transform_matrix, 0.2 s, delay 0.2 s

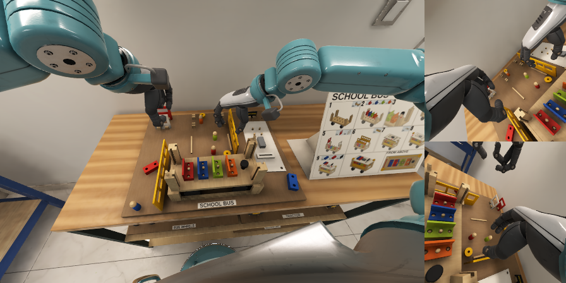R 439 -162 181, 2 2 -100, 78 62 3, 44, tips 15 18 124, 24 76 125, 7 76 125. L 449 10 254, -2 -5 -100, -93 36 0, 18, tips 17 -24 106, 17 -70 108, 6 -43 74. Base. Head -16 50. Camera 151 -22 484, 62 -18 -77, -28 -96 0
right matrix: -0.625 0.780 0.018 0.439 0.780 0.625 0.021 -0.162 0.005 0.027 -1.000 0.181; gripper: 0.044; thumb: 0.015 0.018 0.124; index: 0.024 0.076 0.125; middle: 0.007 0.076 0.125
left matrix: -0.359 -0.933 -0.019 0.449 -0.932 0.359 -0.051 0.010 0.055 -0.001 -0.998 0.254; gripper: 0.018; thumb: 0.017 -0.024 0.106; index: 0.017 -0.070 0.108; middle: 0.006 -0.043 0.074
base: 0.000 0.000 0.000
head: -0.286 0.873

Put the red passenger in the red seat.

right matrix: -0.374 0.927 0.038 0.462 0.927 0.374 0.022 -0.122 0.006 0.044 -0.999 0.112; thumb: 0.015 0.017 0.124; index: 0.024 0.077 0.125; middle: 0.007 0.077 0.125
left matrix: -0.405 -0.914 -0.007 0.488 -0.914 0.405 -0.005 0.079 0.007 0.004 -1.000 0.257; thumb: 0.016 -0.024 0.107
head: -0.283 0.872
